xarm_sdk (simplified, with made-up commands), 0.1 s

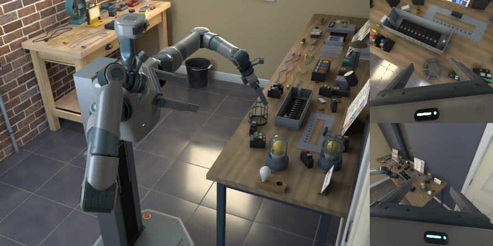R 422 -246 557, 62 65 -43, 62 -75 -23, 128. L 486 550 151, 40 25 -88, 52 -86 -1, 119. Base. Camera 883 -1273 1155, -36 77 -53, 92 40 -4
right.set_servo_cartesian([421.9, -246.0, 556.6, -151.8, -60.5, 14.8])
right.set_gripper_position(850)
left.set_servo_cartesian([486.1, 549.8, 150.7, -179.6, -28.1, 30.9])
left.set_gripper_position(793)
base.move(0.0, 0.0, 0.0)

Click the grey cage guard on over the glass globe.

right.set_servo_cartesian([422.2, -245.8, 556.5, -151.8, -60.5, 14.7])
left.set_servo_cartesian([484.9, 549.5, 117.7, -179.6, -28.0, 30.9])
base.move(0.1, 0.0, 0.0)
